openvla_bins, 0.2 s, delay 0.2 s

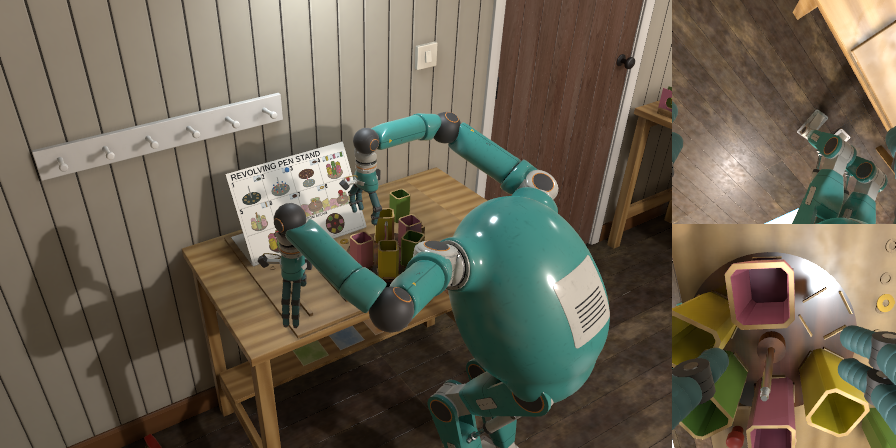R 88 -32 1873, 2 84 54, -52 -46 72, 70, tips 0 -44 146, 12 43 147, -12 43 147. L -94 185 1528, 3 83 55, 15 -55 82, 126, tips 0 75 145, 12 -74 147, -12 -74 147. Base. Camera 1998, -3 -84 -55

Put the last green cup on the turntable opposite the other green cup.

147 113 166 128 129 128 144 128 128 128 128 128 128 128 128 128 128 128 128 128 128 128 255 128 128 128 128 128 128 128 128 128 128 128 128
